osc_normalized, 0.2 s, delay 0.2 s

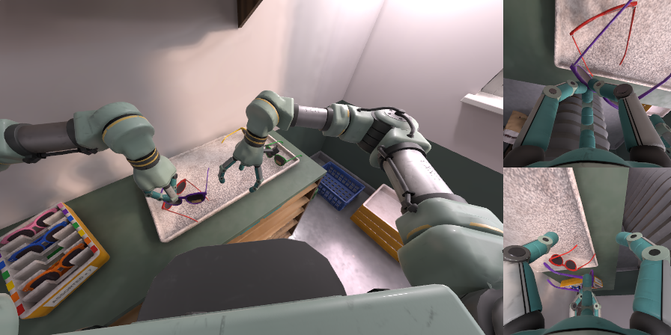R 442 0 157, -10 33 -94, -96 20 17, 95, tips 0 -56 147, 48 28 147, -48 28 146. L 386 203 170, 0 0 -100, 96 -30 -1, 1, tips 0 10 147, 4 -6 143, -7 -4 146. Base. Camera 104 -7 597, 65 -7 -76, -10 -99 0

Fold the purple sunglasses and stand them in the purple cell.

[0.000, 0.000, 0.000, 0.000, 0.000, 0.000, -0.35, 0.000, 0.000, 0.000, 0.000, 0.000, 0.000, 0.000, 0.000, 0.000, 0.005, -0.007, -0.001, 0.000, 0.000, 0.000, 0.99, 0.000, 0.000, 0.000, 0.007, 0.006, -0.001, 0.000, 0.000, 0.000, 0.000, 0.000, 0.000]
